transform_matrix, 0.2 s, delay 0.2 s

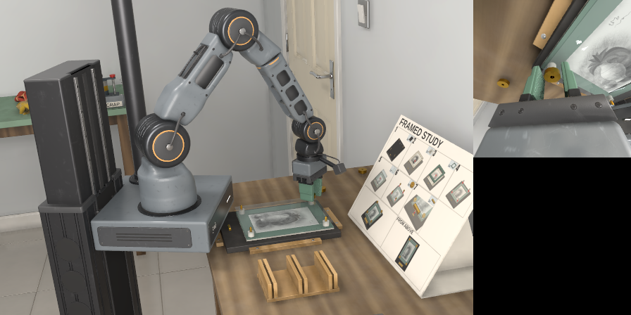R 391 218 53, 0 0 -100, -43 -90 0, 32. Base. Camera 526 -1324 711, -20 92 -33, 98 19 -8
matrix: 0.905 -0.426 -0.004 0.391 -0.426 -0.905 0.000 0.218 -0.003 0.002 -1.000 0.053; gripper: 0.032
base: 0.000 0.000 0.000

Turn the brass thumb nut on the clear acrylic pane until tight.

matrix: 0.999 -0.051 -0.003 0.391 -0.052 -0.999 -0.002 0.218 -0.003 0.002 -1.000 0.053
